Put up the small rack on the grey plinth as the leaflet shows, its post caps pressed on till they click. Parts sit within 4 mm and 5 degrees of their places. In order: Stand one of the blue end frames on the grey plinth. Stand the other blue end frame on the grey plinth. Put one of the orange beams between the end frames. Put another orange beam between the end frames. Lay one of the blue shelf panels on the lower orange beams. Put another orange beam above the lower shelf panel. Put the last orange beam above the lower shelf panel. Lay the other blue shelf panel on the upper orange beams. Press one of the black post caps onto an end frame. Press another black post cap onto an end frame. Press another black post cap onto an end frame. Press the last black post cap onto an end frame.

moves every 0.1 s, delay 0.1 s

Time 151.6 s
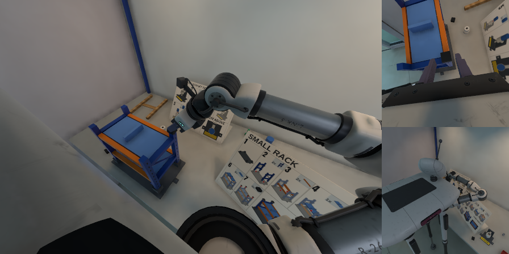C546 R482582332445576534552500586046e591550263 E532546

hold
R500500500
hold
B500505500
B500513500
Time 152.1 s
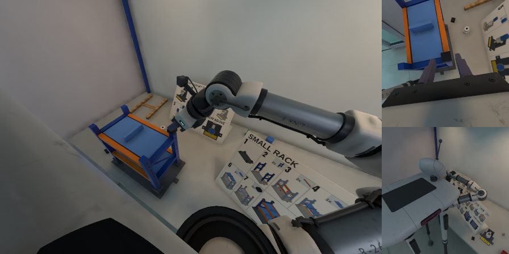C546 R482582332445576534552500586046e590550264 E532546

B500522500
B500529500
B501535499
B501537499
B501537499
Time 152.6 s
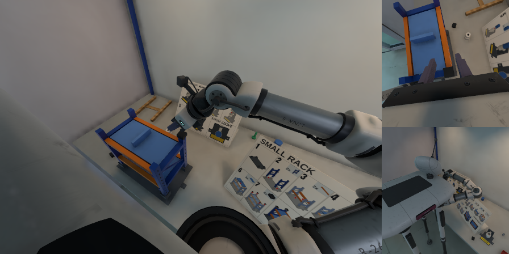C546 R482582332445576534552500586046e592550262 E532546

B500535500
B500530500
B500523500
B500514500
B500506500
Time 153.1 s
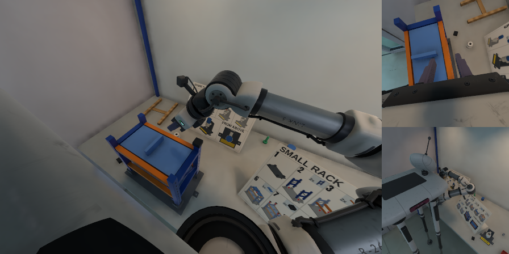C546 R482582332445576534552500586046e591550263 E532546

hold
hold
hold
hold
R499502502500499499512
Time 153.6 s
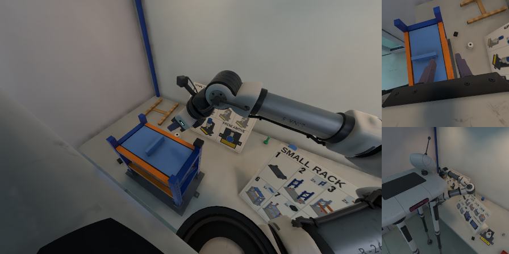C546 R482582332445576534552500586046e591550263 E532546

R497512514502494495500
R494524528503488491500
R491532540503482487500
R489534547503477485500
R487529550501473484500
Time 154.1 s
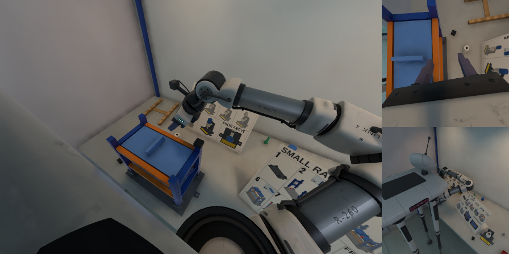C546 R479592345450583526533490594058e586550277 E532546

R485522550498470486500
R481516543493469492500
R477516535488471500500
R476529529488477507500
R476545526491483511500
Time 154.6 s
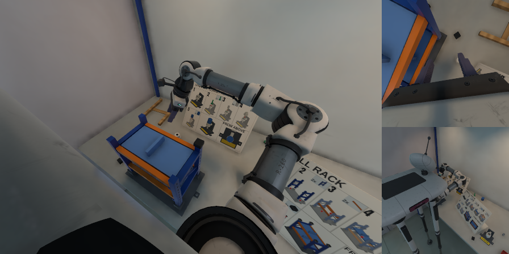C546 R468606368454588489477501597058e563565314 E532546

R477554524493486513500
R477555523495488513500
R478556522496490513500
R479555522496492513500
R480554520497493513500
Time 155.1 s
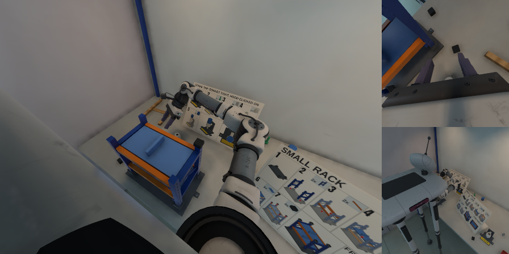C546 R457634380440574468456503590058e546592326 E532546

R479551516498494512500
R480540507499496508500
R482527500499498504500
R489513498
R496505499
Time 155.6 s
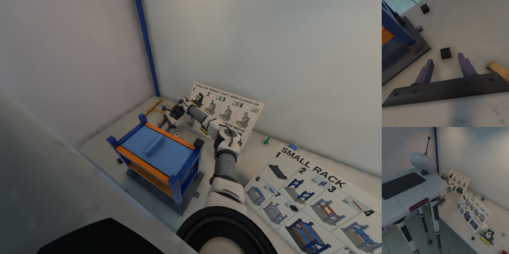C546 R447653382434564461449500586058e533605328 E532546

hold
hold
hold
R492507495
R483515490500499500500
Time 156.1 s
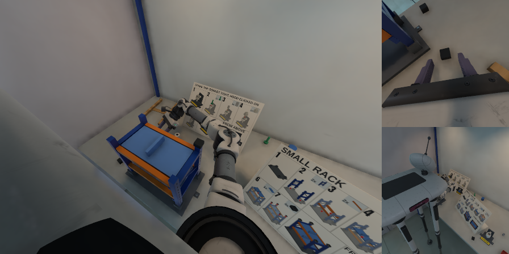C546 R446654382434565461450500586058e533605328 E532546

R480518488
R484515491
R491509495
hold
hold
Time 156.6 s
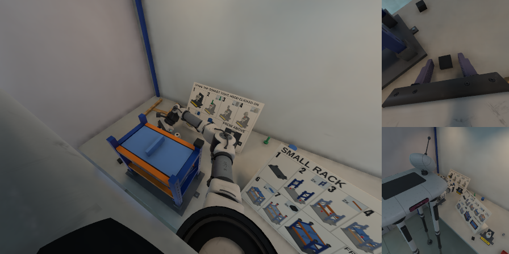C546 R440660378435565461449500586058e530609327 E532546

R500500500500500500460
R500500500500500500460
R500500500500500500460
R500500500500500500460
R500500500500500500460
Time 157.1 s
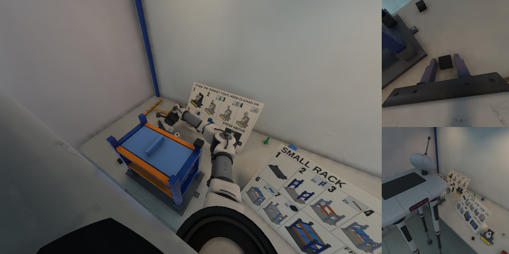C546 R440660378435565461449500586029e530609327 E532546

hold
hold
hold
hold
hold
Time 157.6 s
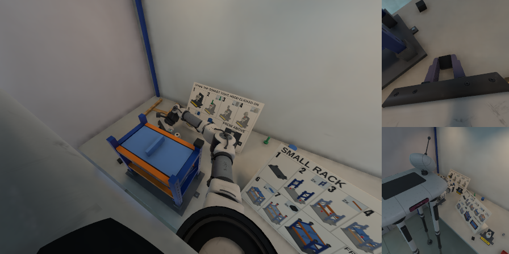C546 R440660378435565461449500586028e530609327 E532546

R500483500500501500500
R500466500501502500500
R499451498504506499500
R498445495506511499500e535471495
R498439493508516499500
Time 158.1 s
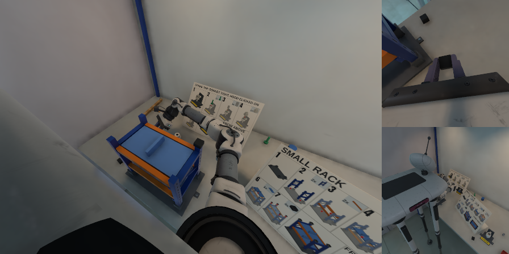C546 R439642377432567470457496590028e540600327 E532546

R498436492509519500500
R498434492509521500500
R498434492509521501500
R499433492509521502500
R500433491508522503500
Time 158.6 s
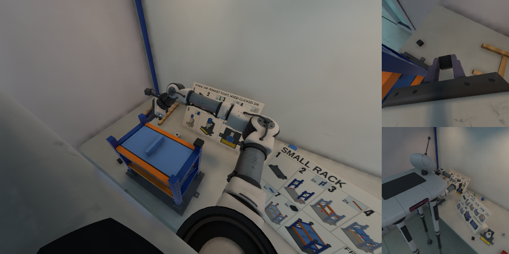C546 R438611374428569504488482598028e555582322 E532546

R501433490507523504500
R503435489505523506500
R507444484498524511500
R511459478491524515500e519476472
R509485471484522511500e515500486
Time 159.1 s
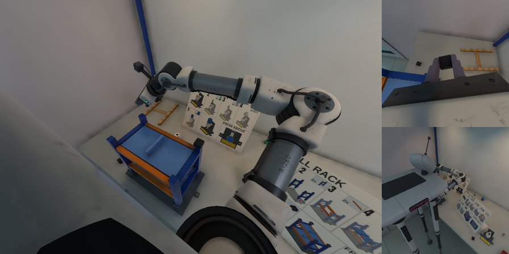C546 R441577365429558540536481591028e566548306 E532546

R504510468481517504500e506504496
R500524476486510500500e500499499
R499526487493505499500e499500501
R500517495497502499500
R500508498
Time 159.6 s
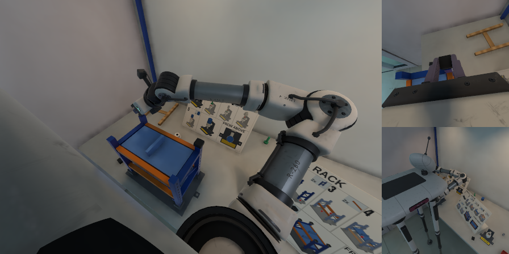C546 R442585355434564540552500586028e568550304 E532546

hold
hold
hold
hold
R500501501498500499500
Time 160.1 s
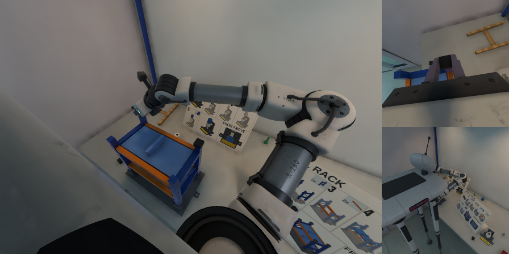C546 R442586355434564540552500586028e568550305 E532546

R499502501495500499500
R499502501494500499500
R500502501495499499500
R500502502495499498500
R500503501495500498500
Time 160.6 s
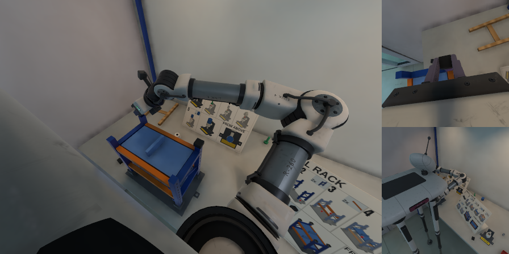C546 R442587356436569533551506586028e566551307 E532546

R500505501496500499500
R500506500497500499500
R501504498
R501502496
R501502497504500501500
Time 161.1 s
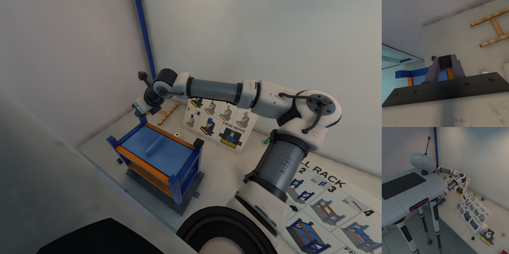C546 R442589355437571530551509585028e565551308 E532546

R500503499507500502500
R500506500508500502500
R500508501507500502500
R500510501505500501500
R500511501503500501500
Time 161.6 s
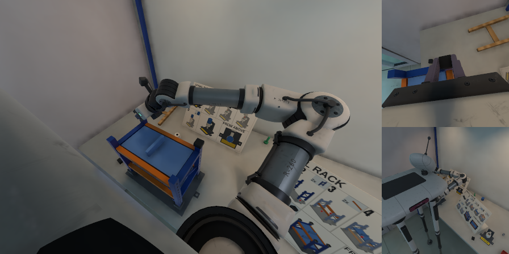C546 R442592355434565539551501586028e568551306 E532546

R500509500
hold
R500502501
R500497501
R500496501
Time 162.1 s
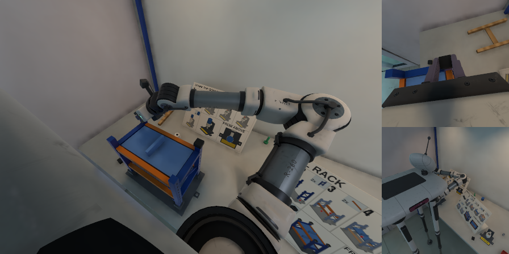C546 R442592355434564539551500586028e568552305 E532546

hold
hold
R500496500500500500518
hold
R501496500
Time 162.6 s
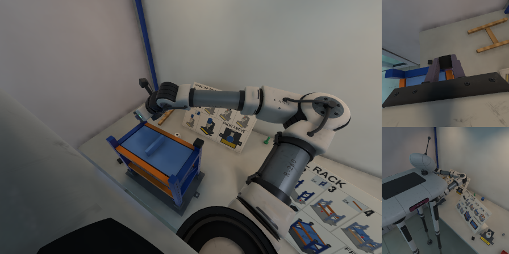C546 R442591355434564539551500586031e568551305 E532546

hold
hold
hold
hold
hold
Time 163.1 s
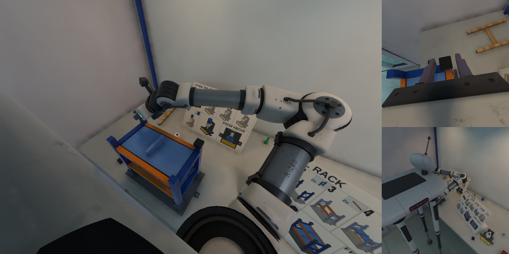C546 R442591355434564539551500586046e568551305 E532546

R507487496
R513472492500500500512
R513458492
R508453494e503500496
R503459498e499504503
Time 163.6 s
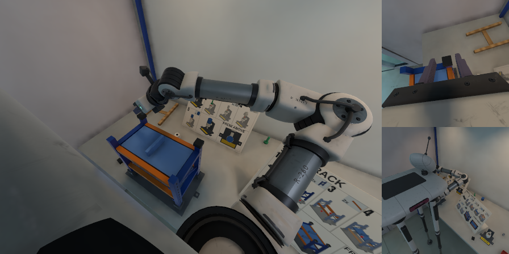C546 R447575353434564539551500586053e571549301 E532546

R501470500e497500503
R500483500e497496501
hold
hold
hold
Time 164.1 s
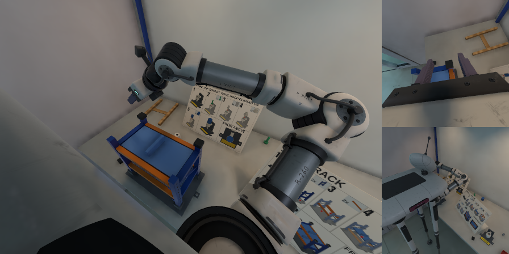C546 R447567352434564539551500586058e570549301 E532546

hold
hold
B495501501
B487504502
B476507504
